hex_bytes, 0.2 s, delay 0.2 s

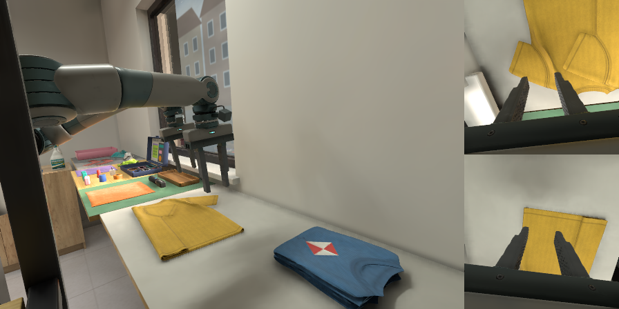R -57 196 655, 7 100 5, -85 8 -52, 49. L -191 195 920, 12 99 8, -84 14 -52, 49. Base. Camera 353, -1 17 99, 100 6 0

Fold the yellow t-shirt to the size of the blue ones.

7F98037FD8008008009DD7F48017FA7F88087F19D88068047FB
